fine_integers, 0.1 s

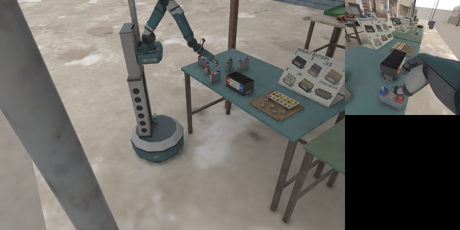R 571 -162 1032, 46 30 -84, 54 -84 0, 47, tips 15 16 124, 21 77 125, 4 78 126. Base. Camera 331 -1959 1919, -6 79 -61, 100 1 -9
57122,-16220,103179,-27503,-8017,-8231,4656,1507,1600,12419,2079,7726,12508,440,7785,12571,0,0,0

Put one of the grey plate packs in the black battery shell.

57135,-16294,103174,-27500,-8014,-8233,4636,1486,1582,12419,2127,7729,12556,442,7784,12570,0,0,190
